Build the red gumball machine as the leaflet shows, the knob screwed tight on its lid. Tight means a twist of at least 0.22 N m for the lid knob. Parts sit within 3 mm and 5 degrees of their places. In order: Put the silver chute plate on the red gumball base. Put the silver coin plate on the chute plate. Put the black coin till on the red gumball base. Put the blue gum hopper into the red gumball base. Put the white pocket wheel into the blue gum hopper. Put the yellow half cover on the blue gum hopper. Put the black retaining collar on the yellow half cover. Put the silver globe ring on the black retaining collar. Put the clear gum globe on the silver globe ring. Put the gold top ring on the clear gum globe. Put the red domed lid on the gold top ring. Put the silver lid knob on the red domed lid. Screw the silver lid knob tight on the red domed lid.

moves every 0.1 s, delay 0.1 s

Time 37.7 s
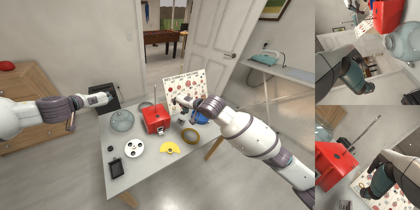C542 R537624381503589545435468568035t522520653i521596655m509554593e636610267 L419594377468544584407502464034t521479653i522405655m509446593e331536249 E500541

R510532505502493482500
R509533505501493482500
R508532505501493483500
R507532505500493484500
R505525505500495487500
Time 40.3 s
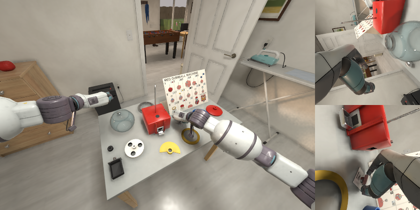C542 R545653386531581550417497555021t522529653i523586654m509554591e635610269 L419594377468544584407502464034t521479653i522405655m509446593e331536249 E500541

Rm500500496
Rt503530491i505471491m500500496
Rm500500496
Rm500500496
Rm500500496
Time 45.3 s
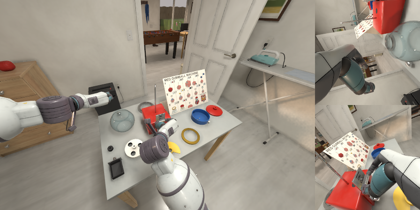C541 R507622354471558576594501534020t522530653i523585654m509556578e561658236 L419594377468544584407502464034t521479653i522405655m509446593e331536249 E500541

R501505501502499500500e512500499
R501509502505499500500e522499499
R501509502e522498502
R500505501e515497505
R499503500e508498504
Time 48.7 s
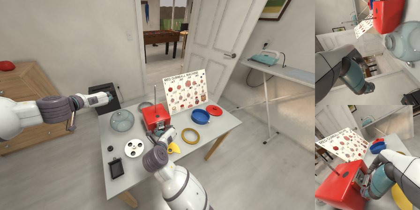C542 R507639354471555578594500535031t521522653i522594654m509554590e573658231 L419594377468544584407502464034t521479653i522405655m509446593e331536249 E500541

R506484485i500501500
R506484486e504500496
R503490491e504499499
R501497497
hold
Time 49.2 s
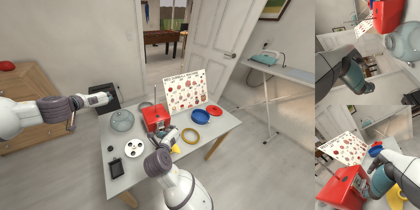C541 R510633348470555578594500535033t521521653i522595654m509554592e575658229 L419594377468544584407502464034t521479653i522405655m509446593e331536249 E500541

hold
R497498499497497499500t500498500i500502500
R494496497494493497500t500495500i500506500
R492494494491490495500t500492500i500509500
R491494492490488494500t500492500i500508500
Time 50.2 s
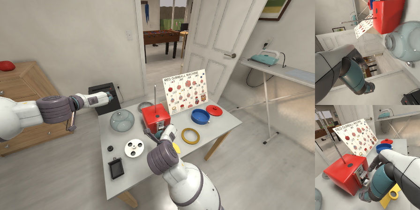C542 R502630341460577549577499564048t521511653i522605654m509554592e579655241 L419594377468544584407502464034t521479653i522405655m509446593e331536249 E500541

R491497490490485494500
R491497489490484494500
R491498489491484494500
R491499489491484494500e505493520
R490499490491483495500
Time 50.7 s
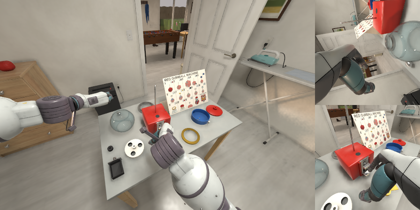C542 R497630334459588523556504583048t521511653i522605654m509554592e581652251 L419594377468544584407502464034t521479653i522405655m509446593e331536249 E500541

R489499490492483495500
R489500490492483495500
R489499490492483495500
R488500491492483496500
R487500491493483496500e498493518
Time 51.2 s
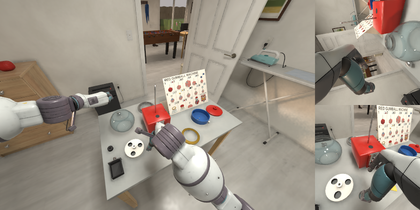C541 R492630327465594497528513595048t521511653i522605654m509554592e580649260 L419594377468544584407502464034t521479653i522405655m509446593e331536249 E500541

R487500491493483496500e498493518
R488500491493482497500e496494517
R487501492493482498500e497494517
R486501492494482498500e506486524
R485500492494482498500e516477533
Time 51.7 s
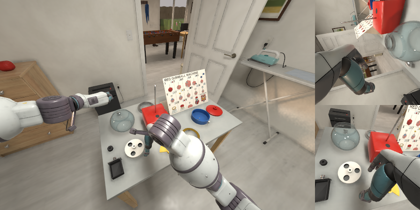C541 R485630321475594475497525597048t521511653i522605654m509554592e580644271 L419594377468544584407502464034t521479653i522405655m509446593e331536249 E500541

R486501493494482498500e520472536
R486502494494482499500e519471536
R485502494494482500500e517470534
R484502494494482500500e514468534
R484501494495482500500e508472529
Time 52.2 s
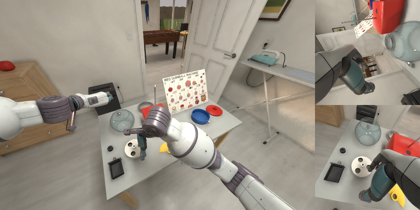C542 R477631316490591460466535588048t521511653i522605654m509554592e588628290 L419594377468544584407502463034t521479653i522405655m509446593e331536249 E500541

R484502495495482501500e498483520
R483502495495482502500
R483502496495483502500
R483503496495482502500
R483503496495482502500
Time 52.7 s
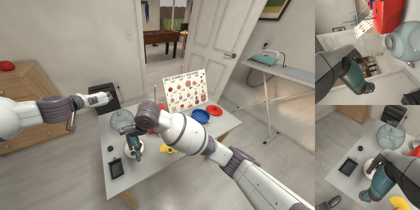C542 R469632313505587451439541568048t521511653i522605654m509554592e583622299 L419594377468544584407502463034t521479653i522405655m509446593e331536249 E500541

R483503497495482503500
R482503497495482504500
R483504498495483504500
R483504498496483505500
R483504498496482505500e485494509
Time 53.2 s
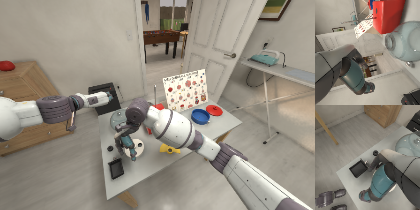C542 R461633311517583447418542539048t521511653i522605654m509554592e573622302 L419594377468544584407502463034t521479653i522405655m509445593e331536249 E500541

R483504498496482505500e489485515
R484505500495483506500e488487513
R484506500495484507500
R484507500495484508500
R484506500496484508500
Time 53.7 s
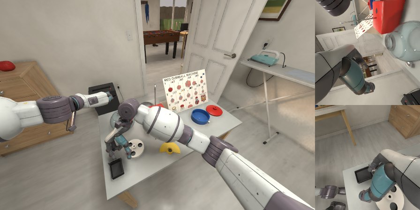C542 R452636311526581447406534507048t521511653i522605654m509554592e564618307 L419595377468544584407502463034t521479653i522405655m509446593e331536249 E500541

R485507500496484508500
R486508500496484509500
R488510501495484510500
R489512501495485510500
R491514499495486510500e488499502
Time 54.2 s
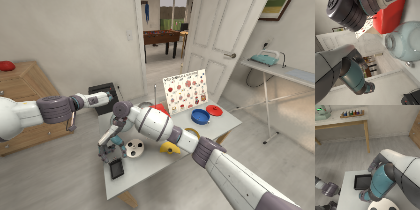C542 R444641311528581448405517475048t521511653i522605654m509554592e553620307 L419594377468544584407502463034t521479653i522405655m509446593e331536249 E500541

R494514498496487510500e495494506
R497511499497490509500e496496503
R499507500498493506500
R500504500499496503500
hold
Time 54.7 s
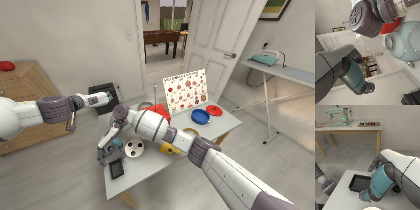C542 R442647311525582449410501456048t521511653i522605654m509554592e551618308 L419594377468544584407502464034t521479653i522405655m509446593e331536249 E500541

hold
R501500500
hold
hold
R500510497
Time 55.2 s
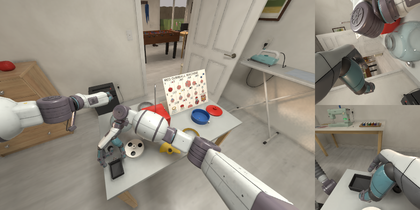C542 R442647310525582449410500456048t521511653i522605654m509554592e551619308 L419595377468544584407502464034t521479653i522405655m509446593e331536249 E500541

R501518495499501500500
R501520495
R501515497
R501508498
hold
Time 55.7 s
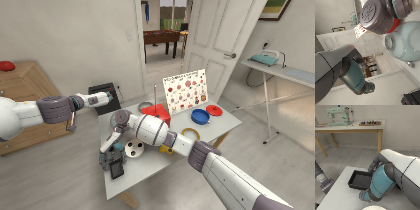C542 R443655308525581448410500457048t521511653i522605654m509554592e552622304 L419595377468544584407502464034t521479653i522405655m509446593e331536249 E500541

hold
Rt500503500i500498500
Rt500507500i500494500
Rt500510500i500491500
Rt500511500i500489500
Rt500507500i500493500m500500499
Rt501517498i502484498m500500497
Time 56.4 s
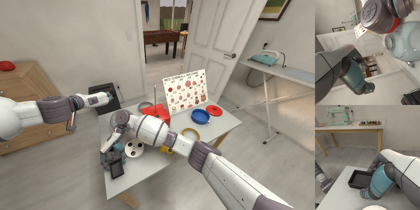C542 R443655308525582448410500457035t521520653i521596655m509554592e552622304 L419595377468544584407502464034t521479653i522405655m509446593e331536249 E500541

Rt502528494i504473494m500499496
Rt502530493i504471493m500500496
Rt503532492i504468492m500500496
Rt503531493i504469493m500500496
Rt503529494i504471494m500500496
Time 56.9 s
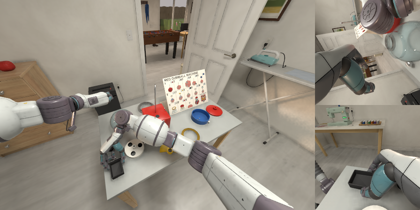C542 R443655308525582448410500457032t521522653i521595654m509554587e552622304 L419595377468544584407502464034t521479653i522405655m509446593e331536249 E500541

Rt502527494i504473494m500500496
Rt502524495i503476495m500500496
R500498500t502520496i503479496m500500496
R501488500500501500500t502519497i503480497m500501497
R504477500500502500500i503481497
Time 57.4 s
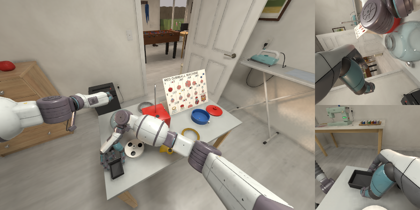C542 R443654308525581448410500457032t521522653i521595654m509554581e552622305 L419595377468544584407502464034t521479653i522405655m509446593e331536249 E500541

R516470499500507500500m500502498
R530467498500512500500i502480497m500501499
R542469500500514500500t501521496i502479496e556500494
R547473501499515500500
R549477504499515500500
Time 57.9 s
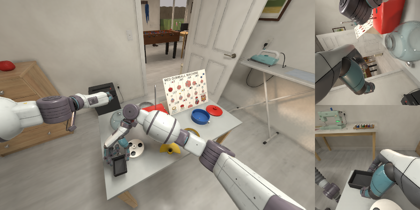C541 R456638308515582445404500474033t521522653i521595654m509556579e575621303 L419594377468544584407502464034t521479653i522405655m509446593e331536249 E500541

R550478507499514500500
R550480510499514500500
R550482512499515500500
R549484515499515500500
R549485518499514500500
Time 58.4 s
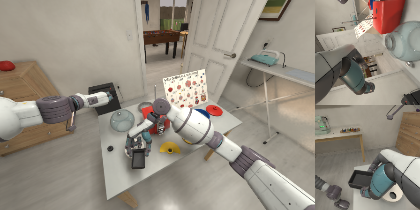C542 R482627313499582443400500502033t521522653i521595654m509556579e604618292 L419594377468544584407502464034t521479653i522405655m509446593e331536249 E500541

R548487521499514500500
R546488524499514500500
R545489526499514500500
R544491528499514500500e535483481
R543493531500515500500
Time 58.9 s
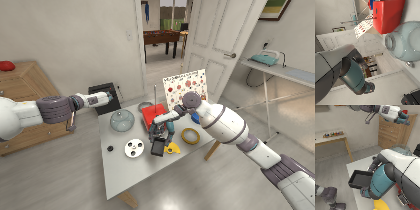C542 R509619327481581445405499531033t521522653i521595654m509556579e626610281 L419594377468544584407502464034t521479653i522405655m509446593e331536249 E500541

R541495534500515500500
R538498536500515499500
R536500538500514499500
R533502541500514500500
R531504543500515500500
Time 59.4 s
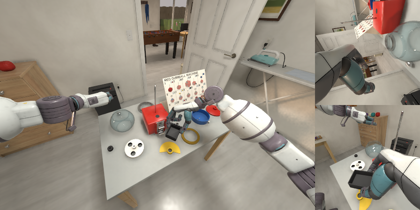C541 R528618345468581451416500554033t521522653i521595654m509556579e636605274 L419594377468544584407502464034t521479653i522405655m509446593e331536249 E500541

R527507544500515500500
R523510545501515500500
R519513546501515499500
R515516547501515499500e494500509
R510520547501515500500
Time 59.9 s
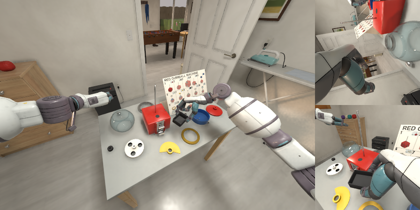C541 R540623370456581461434500575033t521522653i521595654m509556579e635604276 L419594377468544584407502464034t521479653i522405655m509446593e331536249 E500541

R505523546501515500500
R499526544501515500500
R493529540501515499500
R485531530501514499500
R479530519501513499500
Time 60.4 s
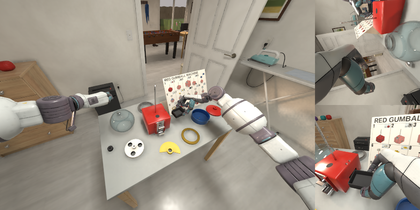C542 R541637393447581474456500590033t521522653i521595654m509556579e626609281 L419594377468544584407502463034t521479653i522405655m509446593e331536249 E500541

R478525506501508500500
R480517497
R487509496
R495503498
hold
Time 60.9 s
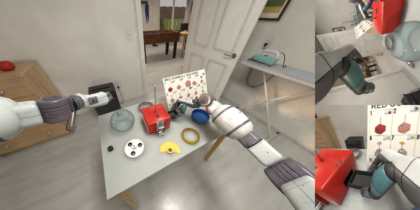C541 R532646396445581480465500594033t521522653i521595654m509556579e622614281 L419594377468544584407502464034t521479653i522405655m509446593e331536249 E500541

hold
hold
R495501499498501499500
R492501497497501498500
R491500497498501498500
R494499498499500499500
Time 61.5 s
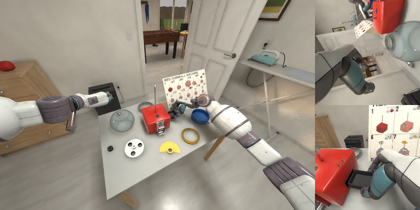C542 R530647395446582478466503594033t521522653i521595654m509556579e621614282 L419594377468544584407502464034t521479653i522405655m509445593e331536249 E500541

R497500498
R499502499
R497501499e501498501
R495500498
hold
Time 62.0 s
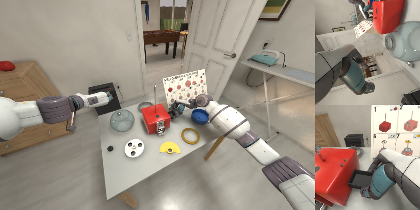C542 R528647394447582478466503594033t521522653i521595654m509556579e621613282 L419594377468544584407502464034t521479653i522405655m509446593e331536249 E500541

R499500499
hold
hold
hold
R492500497
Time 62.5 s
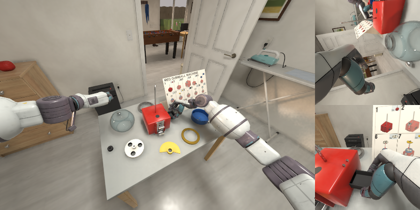C542 R528647394447582478466503594033t521522653i521595654m509556579e621614282 L419594377468544584407502464034t521479653i522405655m509446593e331536249 E500541

R484500494
R481501492
R483500493t501516498i502484498
R490500496t500505500i501495500
Rt500499500i500501500
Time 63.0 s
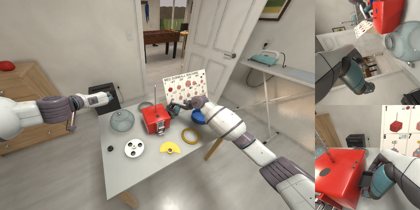C541 R520647391447582478466503594034t521521653i521595655m509556579e619615282 L419594377468544584407502464034t521479653i522405655m509446593e331536249 E500541

hold
Ri500501500
Rt500499500
Rt500497500i500503500
Rt500494500i500506500m500499504
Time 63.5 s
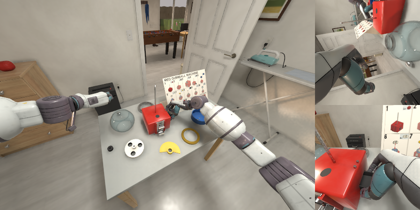C542 R520647391447582478466503594038t521518653i521598655m509556579e619615282 L419594377468544584407502464034t521479653i522405655m509446593e331536249 E500541

Ri500505500m500500507
Rt501497500i500502500m500500507
Rt501500500m500500508
Ri500499500m500500507
Rm500499506
